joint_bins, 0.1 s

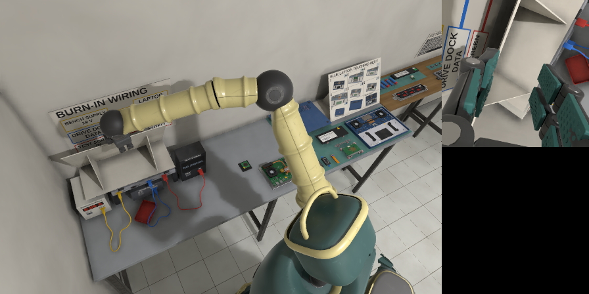R joints 145 11 39 87 121 66 -15, 849 -68 457, 39 -25 -88, -81 35 -46, 47. Torso joints 626. Base. Camera 175 324 1325, 32 -53 -79, -83 -55 3

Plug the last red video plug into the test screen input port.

124 124 126 120 127 129 132 107 128 128 128 128
